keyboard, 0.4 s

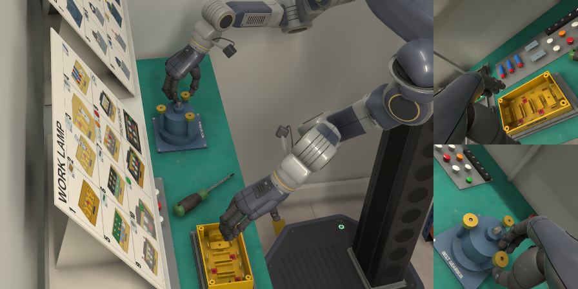R -51 1264 1464, 1 100 0, -85 1 -52, 30, tips 16 25 124, 24 70 126, 6 71 126, -10 42 59, -22 40 54. L 108 1207 985, 0 100 0, 96 0 27, 96, tips 15 12 123, 21 -106 124, 4 -106 125, -13 -107 122, -28 -104 102. Base. Camera 2146, 2 70 71, 100 -3 0

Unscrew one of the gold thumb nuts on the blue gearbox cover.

R> a1 w1 e48 thumb 0 -1 0 middle 1 -1 0 ring 0 0 1 little 0 0 1
